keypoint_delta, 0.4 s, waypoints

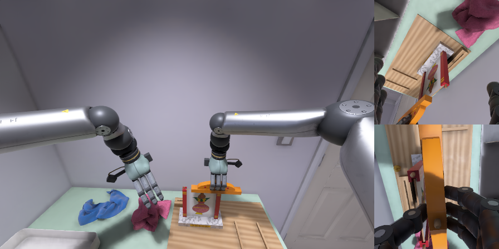R 131 457 429, 1 100 -3, -5 -3 -100, 14, tips 0 -16 144, 23 16 146, 0 16 146, -23 16 146. L -145 395 367, 26 96 13, -45 0 89, 126, tips 0 76 145, 23 -74 147, 0 -74 147, -23 -74 147. Base. Camera 780, 0 36 93, 100 0 0

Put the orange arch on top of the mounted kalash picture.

R446499540498500487500501515t500524488i500487495m500487495r500487495 L499500499 B500500500
